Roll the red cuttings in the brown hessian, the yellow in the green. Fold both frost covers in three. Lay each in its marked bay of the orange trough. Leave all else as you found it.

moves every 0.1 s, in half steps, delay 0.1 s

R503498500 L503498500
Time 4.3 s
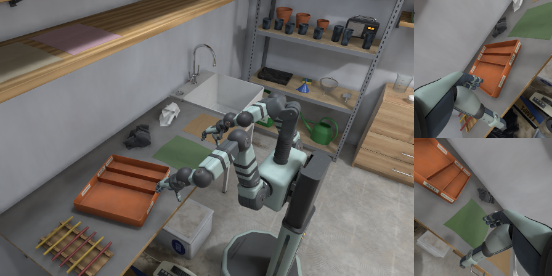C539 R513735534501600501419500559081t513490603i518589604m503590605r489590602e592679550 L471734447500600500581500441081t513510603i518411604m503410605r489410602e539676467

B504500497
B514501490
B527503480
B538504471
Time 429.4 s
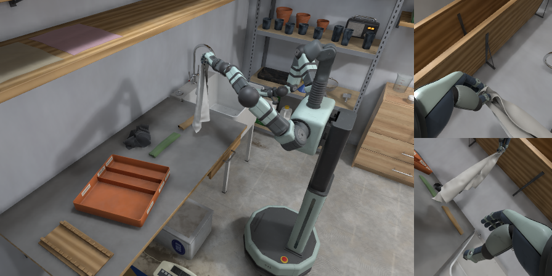C539 R582745657445583513420444519066t513500604i518579605m504579605r490579602e647661659 L503665629454562563537579450000t514461602i519451606m504451604r490461600e552657518

hold
hold
hold
hold
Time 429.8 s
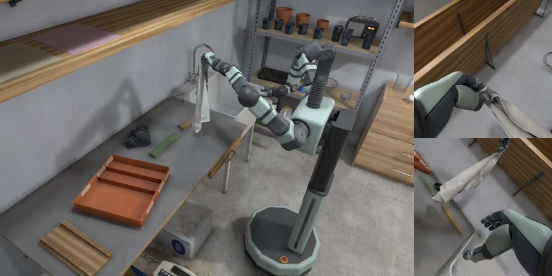C539 R581745657445583513420444520066t513500604i518579605m504579605r490579602e647661659 L503665629454562563537578450000t514461602i519451606m504451604r490461600e552657518

hold
hold
hold
hold
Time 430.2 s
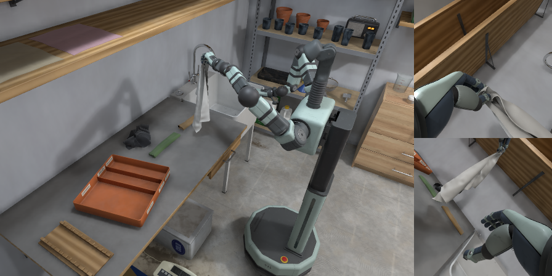C539 R581745657445583513420444520066t513500604i518579605m504579605r490579602e647661659 L503665629454562563537579450000t514461602i519451606m504451604r490461600e552657518

hold
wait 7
R493494501496502504500
R483488505489506508500
R472484508484510512500
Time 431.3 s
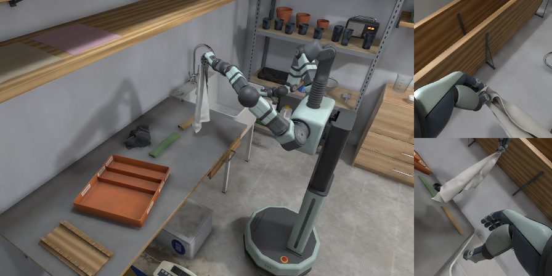C539 R581744657444582513421443521066t513500604i518579605m504579605r490579602e647661659 L503665629454562563537579450000t514461602i519451606m504451604r490461600e552657518

R464480509480512514500
R460478511479512515500
R459476509477514517500
R460476508477514517500
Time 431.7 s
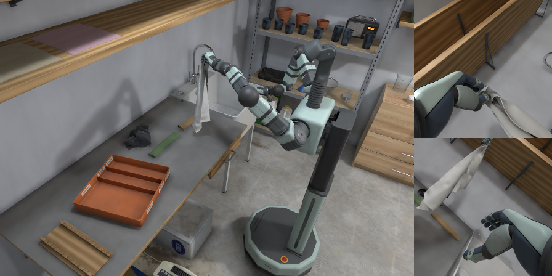C539 R573741660437577506429439535066t513500604i518579605m504579605r490579602e644661658 L503665629454562563537578450000t514461602i519451606m504451604r490461600e552657518

R460476505477514519500
R462478504477514519500
R463478502477514517500
R465478498477514517500
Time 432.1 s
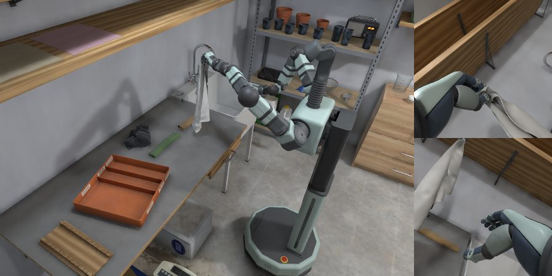C539 R562735661426568500444439555066t513500604i518579605m504579605r490579602e639661656 L503665629454562563537578450000t514461602i519451606m504451604r490461600e552657518

R466478494476514518500
R469478491476514518500
R470478490477514517500
R472480488477514517500
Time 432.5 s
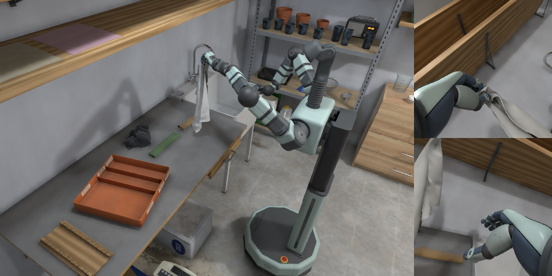C539 R555731661419558497456443570066t513500604i518579605m504579605r490579602e636661655 L503665629454562563537578450000t514461602i519451606m504451604r490461600e552657518

R473480487477514517500t500501500i500499500r500499500
R473482484476514518500t500505500i500497500m500498500
R472480483476514518500t500502500i500498500r500498500
R471482481476514518500t500505500i500497500r500498500
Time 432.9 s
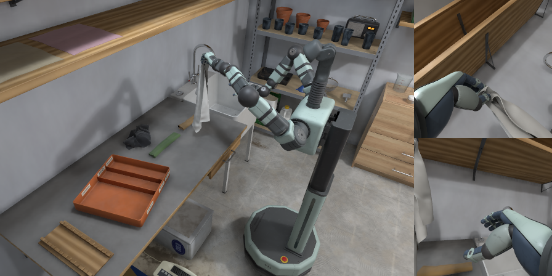C539 R548727658412547497471451583064t513501604i518578605m504578605r490579602e636661655 L503665629454562563537579450000t514461602i519451606m504451604r490461600e552657518

R472480483477514517500t500511500i500493500m500496500r500496500
R472480483479514515500t500502500i500498500m500497500
R472478480479514515500t500506500i500496500m500497500r500496500
R471476476479512518500t500498500i500499500r500498500
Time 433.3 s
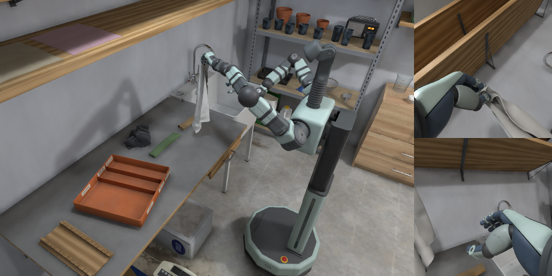C539 R540722654406533500488466593052t513509605i518572605m504574605r490575602e640687670 L503665629454562563537578450000t514461602i519451606m504451604r490461600e552657518

R469476471479512518500t500503500i500497500r500496500
R468476464477514517500t500512499i500493500m500496500
R469478463476514518500t500501500i500498500m500498500
R471478464477512519500t499500500i500498500m500495500r500496500
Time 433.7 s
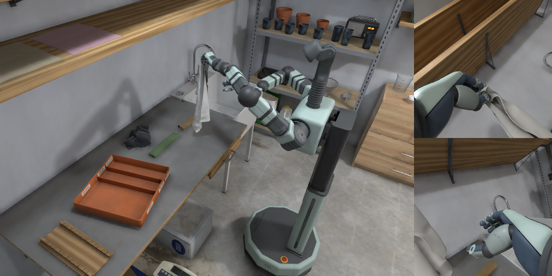C539 R534718649403523505500479598047t513512605i518569605m504573605r490571602e635704670 L503665629454562563537578450000t514461602i519451606m504451604r490461600e552657518

R474478464479512518500t500501500i500498500m500499500r500495500
R481484469481510515500t501510499i500494500m500498500r500496500
R485488476486508511500t501500500i500498500m500498500r500499500
R493490484493504507500t500497500m499496500r500499500
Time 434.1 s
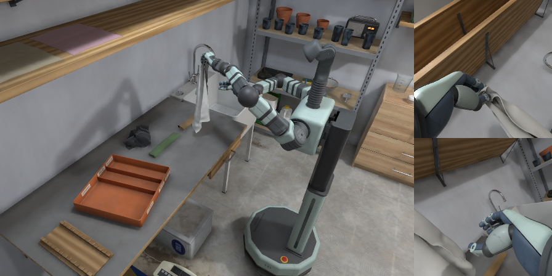C539 R528714643401512511510496599039t513516604i518565605m504569605r490567602e624712664 L503665629454562563537578450000t514461602i519451606m504451604r490461600e552657518

R499496493497502503500i500502500
Rm500498500
hold
hold
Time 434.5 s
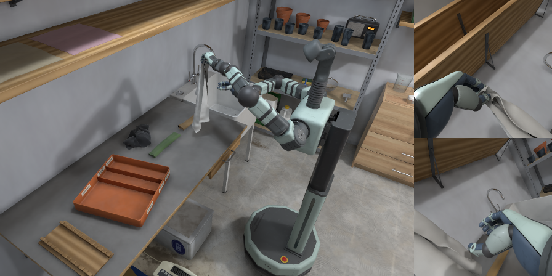C539 R527713641401510513513500599040t513513604i518565605m503566605r490566602e621713663 L503665629454562563537579450000t514461602i519451606m504451604r490461600e552657518

hold
hold
R503498497
hold
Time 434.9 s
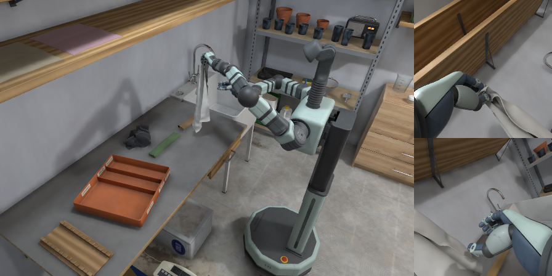C539 R527713641401510513513500599040t513513604i518565605m504566605r490566602e621713663 L503665629454562563537579450000t514461602i519451606m504451604r490461600e552657518

hold
hold
R509502497r500501500
R516508499499500501500t500499500i500501500m500501500 L501494499
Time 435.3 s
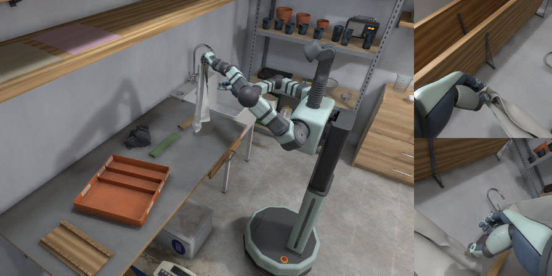C539 R527713641401510513513500599040t513513604i518565605m504566605r490566602e621713663 L503665629454562563537579450000t514461602i519451606m504451604r490461600e552657518

R525514500497500503500 L503490500
R531516500496500501500t500498500i500502500r500501500 L504488499
R534520501496500501500t500499500i500501500r500501500 L504488499
R534522501494500503500t500498500i500502500m500501500r500502500 L504486499
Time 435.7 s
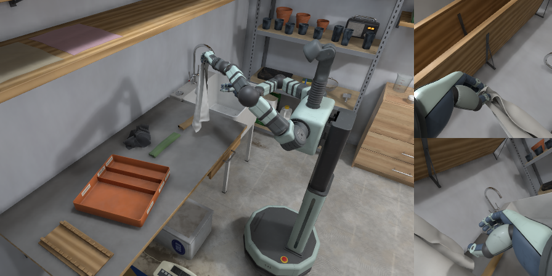C539 R532717641401509512513503599042t513512604i518567605m504567605r490567602e624713664 L503664629454562563537578450000t514461602i519451606m504451604r490461600e552657518

R531524498494500503500t500499500i500501500 L503484500500498500500
R531526495494500503500t500498500i500501500m500502500 L503482500
R531526495494502503500i500501500r500501500e514510503 L504484499500498500500
R530526496493502501500r500501500e513512504 L504484499
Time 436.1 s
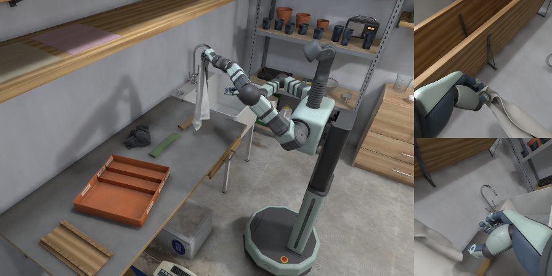C539 R539722641401508512513507599045t513511604i518568605m504568605r490568602e628712667 L503660629453562563537578450000t514461602i519451606m504451604r490461600e554655519

R526530495491500503500t500499500i500501500m500501500r500501500e510508504 L503480500500498500500
R523532495491500503500t500499500i500502500m500501500r500502500e508500503 L504478501500496500500
R520534495491502503500m500501500e500498500 L506478503
R517534495490502504500t500499500m500501500e499502499 L506476503501496501500
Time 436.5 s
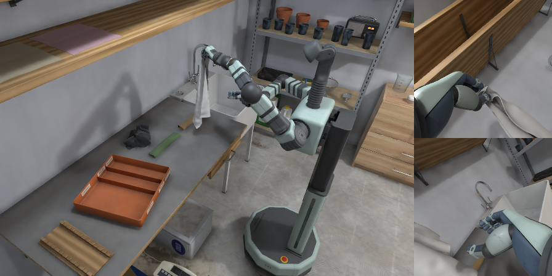C539 R544729640401507512513514598047t512509604i518569605m504569605r490570602e630714668 L503657630452562562539578451000t514461602i519451606m504451604r490461600e555654520

R510538493490500504500t500498500i500501500m500502500r500501500e497504497 L504476501
R504540493490500504500 L507474502500496500500
R497536491489502505500i500501500r500501500 L511474506500494500500
R493536490489504505500t500499500i500501500m500501500r500501500 L515474510499492501500
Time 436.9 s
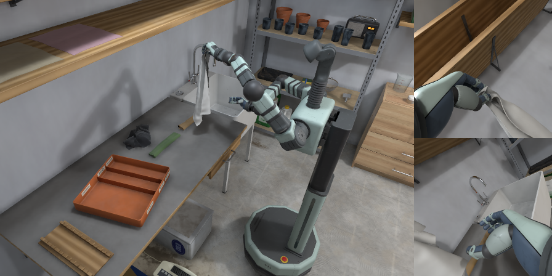C539 R546737639401504513513521597050t512508604i518570605m504571605r490571602e629714667 L504651631450562561540578452000t514461602i519451606m504451604r490461600e558652523

R490536487489504503500t500499500i500501500r500501500 L520474512499492501500
R488534484489504503500t500499500i500501500m500501500r500501500 L522474514501492501500
R483530480490504504500t500499500i500501500r500501500 L524476516501492501500
R481528477490504504500t500499500i500501500m500501500r500501500 L525478515500492500500
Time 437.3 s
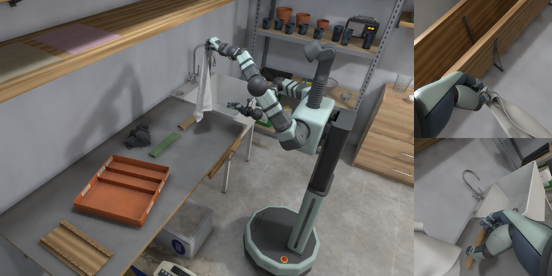C539 R543746636401502516516531594052t512507604i518572605m504572605r490572602e623718663 L509646635446562557542579455000t514461602i519451606m504451604r490461600e564649530

R479526478491504503500 L525478515500492500500
R478524480491504503500t500499500i500501500m500501500r500501500 L525478515500490500500
R478524480491504503500 L525480515500490500500
R476522481493504504500 L527480516500492503500
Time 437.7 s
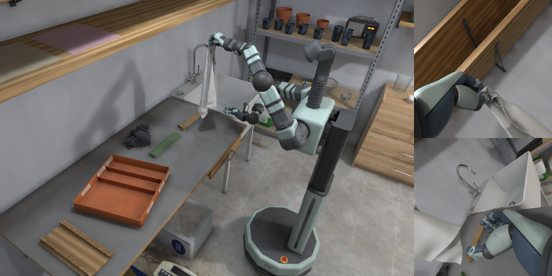C539 R538751632402501519518537591054t512506604i518572605m504573605r490573602e619721659 L513642638443562554546578458000t514461602i519451606m504451604r490461600e569648535

R475520480493504504500 L524480516500492503500
R476518481493504501500 L521482513500492500500
R480514486494504500500 L518486510500494500500
R486510488496502501500 L514490506500496500500
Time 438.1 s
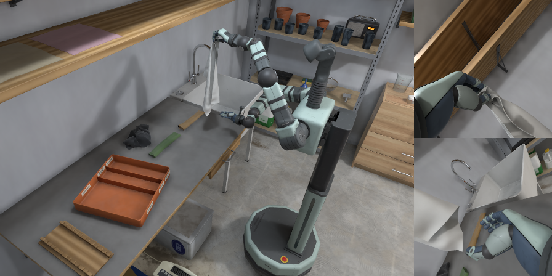C539 R533755629402500522520542589054t512506604i518573605m504573605r490573602e613725654 L518638642440562551547578460000t514461602i519451606m504451604r490461600e575648543

R493504493 L508494500
hold
hold
hold
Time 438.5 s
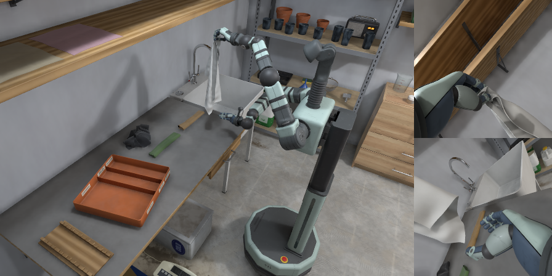C539 R531756628402500522520543588054t512506604i518573605m504573605r490573602e612726652 L519637642440562550548578461000t514461602i519451606m504451604r490461600e578648545

hold
hold
L500500497
L499500496
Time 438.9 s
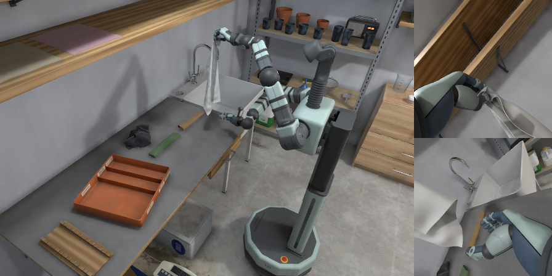C539 R531756628402500522520543588054t512506604i518573605m504573605r490573602e612726652 L519637642440562550548578461000t514461602i519451606m504451604r490461600e578648545

L500498494
hold
hold
hold
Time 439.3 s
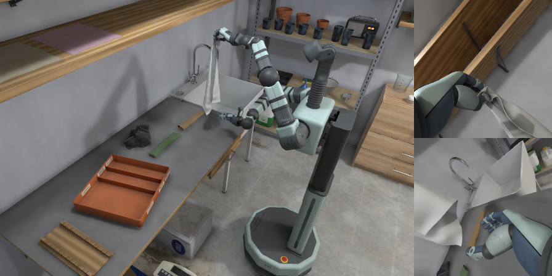C539 R531756628402500522520543588054t512506604i518573605m504573605r490573602e612726652 L519638642440562550548578461000t514461602i519451606m504451604r490461600e577648545

hold
hold
hold
hold
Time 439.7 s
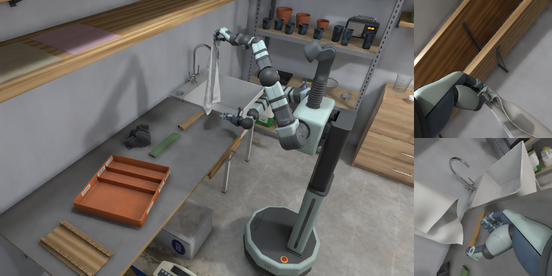C539 R531756628402500522520543588054t512506604i518573605m504573605r490573602e612726652 L519637642440562550548578461000t514461602i519451606m504451604r490461600e577648545

hold
hold
hold
hold
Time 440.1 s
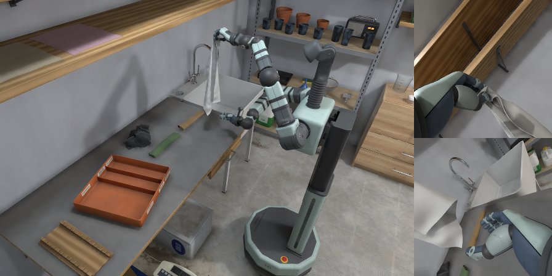C539 R531756628402500522520543588054t512506604i518573605m504573605r490573602e612726652 L519637642439562550548578461000t514461602i519451606m504451604r490461600e577648545

hold
hold
hold
hold
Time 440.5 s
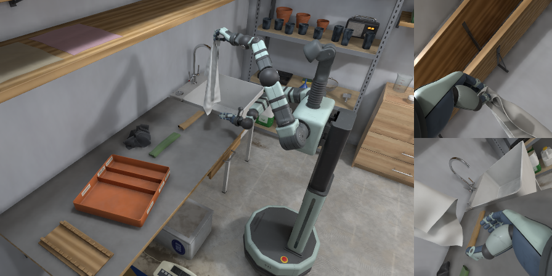C539 R531756628402500522520543588054t512506604i518573605m504573605r490573602e612726652 L519637642439562550548578461000t514461602i519451606m504451604r490461600e577648545

hold
hold
hold
hold
hold
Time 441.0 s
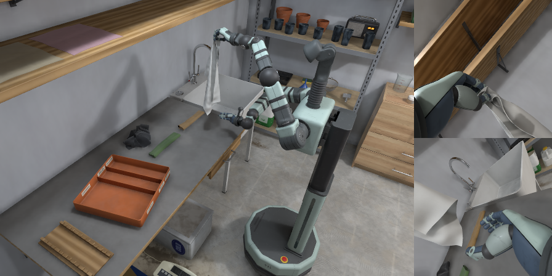C539 R531756628402500522520543588054t512506604i518573605m504573605r490573602e612726652 L519637642439562550548578461000t514461602i519451606m504451604r490461600e577648545

hold
hold
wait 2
Re494492497
R500498497
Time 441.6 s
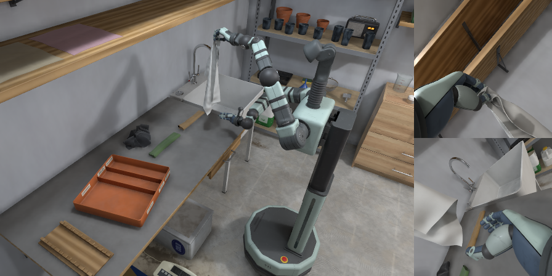C539 R531757628403500522520543588054t512506604i518573605m504573605r490573602e612726652 L519637642439562550548578461000t514461602i519451606m504451604r490461600e577648545

Re490484496
hold
R500498500501500501500e489484497
R499502501503496506500
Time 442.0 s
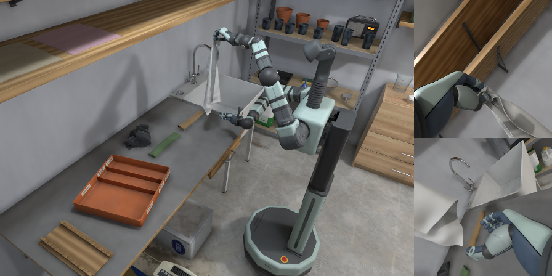C539 R531756628403500522520543588054t512506604i518573605m504573605r490573602e610723651 L519637642440562550548578461000t514461602i519451606m504451604r490461600e577648545

R497504506505490511500
R496508510508482514500
R493510513510478516500
R490512515510478519500
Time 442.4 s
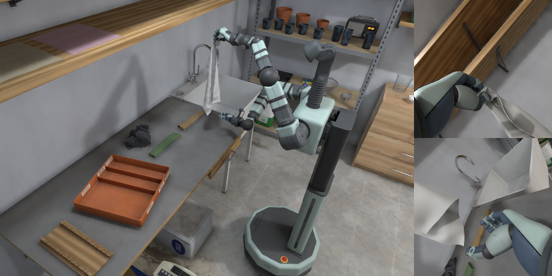C539 R530758630401489510505540592054t512506604i518573605m504573605r490573602e606712650 L519637642439562550548578461000t514461602i519451606m504451604r490461600e577648545

R488512517511478520500
R487510515512476519500
R488508517512476519500
R487508518511478520500
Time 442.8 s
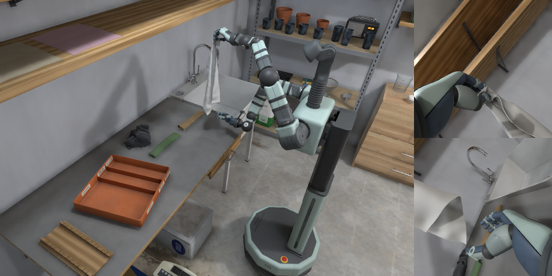C539 R527760633403476494486532594054t512506604i518573605m504573605r490573602e600704642 L519638642439562550548578461000t514461602i519451606m504451604r490461600e577648545

R484506518511478520500
R484506518511478517500
R481502518510482516500
R480498514504490510500
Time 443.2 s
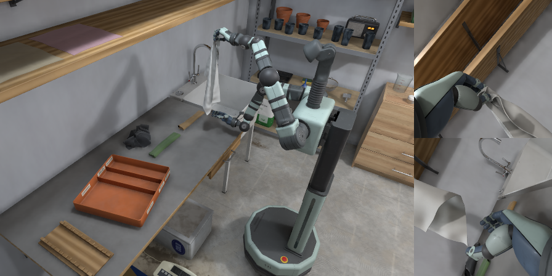C539 R523761637410463475466521592054t512506604i518573605m504573605r490573602e593705629 L519637642440562550548578461000t514461602i519451606m504451604r490461600e577648545

R480494508503496503500t500501500r500499500
R479488501i500499500m500499500
R476484493500500500500t500502500i500498500m500498500r500498500
R476480487t500504500m500499500r500498500
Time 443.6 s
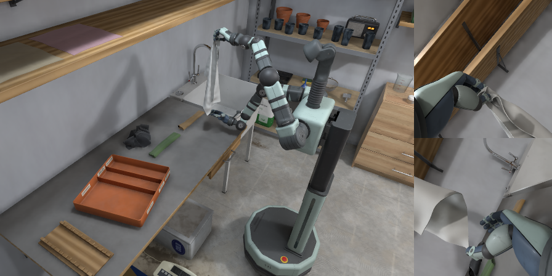C539 R518759638413461471462518591053t512507604i518572605m504572605r490572602e593708628 L519638642440562550548578461000t514461602i519451606m504451604r490461600e577648545

R479480484t501512500i500494500m500497500r500497500
R480480483t500502500i500498500
R482482484t500507500i500495500m500497500r500498500 Lt504473483
R486484486t500497500i499500500
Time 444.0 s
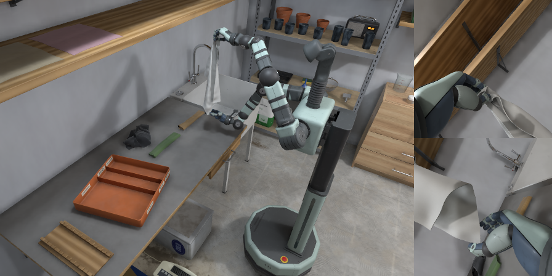C539 R513755635413461471462519591043t513513605i518568605m504570605r490570602e593706628 L519637642439562550548578461000t514461602i519451606m504451604r490461600e577648545

R492488489i499500500
R497492494t500496500i500501500
hold
hold
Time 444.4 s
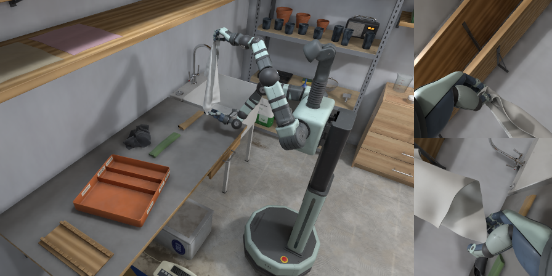C539 R511754633413461471462519591044t513511605i517568605m504568605r490569602e593705629 L519637642440562550548578461000t514461602i519451606m504451604r490461600e577648545

hold
Rt500501500
Rr500497500
Rt500509499i500495500m500498500
Rt500502500i500498500r500499500
Rt500505500i500497500r500497500
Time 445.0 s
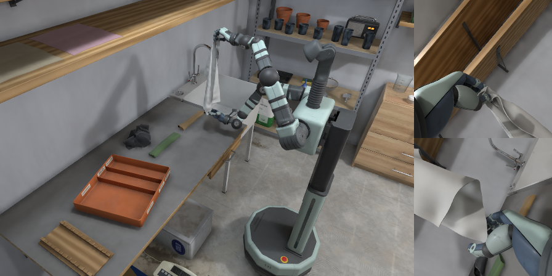C539 R511754633413461471462519591039t513515604i518566605m504568605r490567602e593705629 L519637642440562550548578461000t514461602i519451606m504451604r490461600e577648545

Rt501513498i500492499m500495499r500496500
Rt500501500i500497500m500497500r500497500
Rt500504500i500496500r500498500
Rt499496501i500501501m500501501r500500501
